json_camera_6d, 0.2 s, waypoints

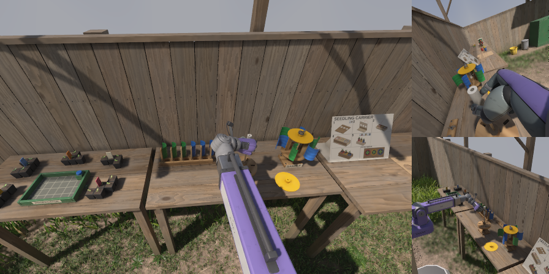R 218 21 903, 24 -7 97, 95 20 -22, 1, tips 15 31 122, 16 61 122, 7 32 69, -8 29 64, -17 31 57. Base. Camera 875, 0 -78 -63
{"arm": {"position": [0.218, 0.021, 0.903], "rotation": [0.181, -0.977, -0.117, 0.954, 0.203, -0.220], "gripper": 0.001, "thumb": [0.015, 0.031, 0.122], "index": [0.016, 0.061, 0.122], "middle": [0.007, 0.032, 0.069], "ring": [-0.008, 0.029, 0.064], "little": [-0.017, 0.031, 0.057]}, "base": [0.000, 0.000, 0.000]}

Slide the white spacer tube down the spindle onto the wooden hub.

{"arm": {"position": [0.218, 0.032, 0.912], "rotation": [0.181, -0.977, -0.117, 0.954, 0.203, -0.220], "gripper": 0.000, "thumb": [0.017, 0.048, 0.116], "index": [0.018, 0.047, 0.118], "middle": [0.007, 0.033, 0.069], "ring": [-0.008, 0.029, 0.063], "little": [-0.016, 0.030, 0.058]}, "base": [0.000, 0.000, 0.000]}
